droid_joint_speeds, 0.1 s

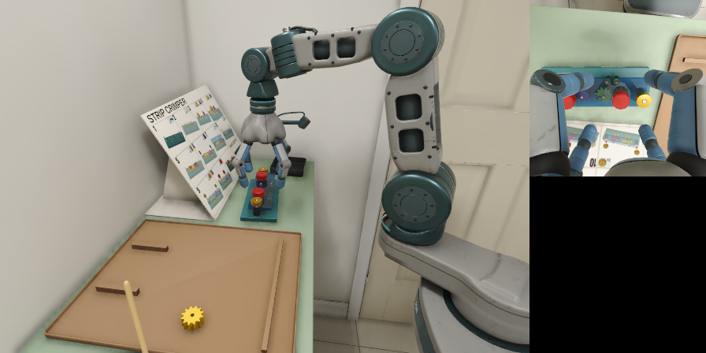R joints 37 -15 7 100 0 74 -74, 518 -232 905, -1 0 -100, 62 79 0, 97, tips 0 -56 157, 60 0 158, 0 60 158, -60 0 158. Torso joints 448. Base. Camera 377 440 1232, 18 -88 -44, -98 -20 0

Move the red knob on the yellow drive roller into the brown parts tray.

[-0.06, 0.00, 0.11, -0.03, 0.01, -0.08, 0.05, 0.53, 0.000, 0.037, 0.001, -0.035, 0.000, 0.000, 0.000, -0.035, 0.001, 0.035, 0.000, 0.001, 0.000, 0.000, 0.000, 0.00]
